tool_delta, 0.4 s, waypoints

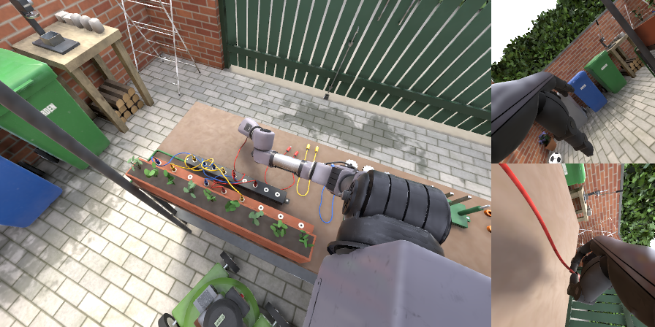R 21 740 607, 23 78 58, -85 -13 51, 0, tips 14 38 107, 21 53 109, 5 44 69, -11 40 61, -27 38 56. L -374 644 -237, -50 83 24, 66 54 -52, 96, tips 15 12 123, 26 -105 124, 5 -106 125, -16 -106 122, -40 -102 103. Base. Head -63 60. Camera 782, 0 87 50, 100 0 0

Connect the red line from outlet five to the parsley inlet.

R546539384512543502500t502507497i499493496m500500495r500501496l500501497 L500499500 E500500
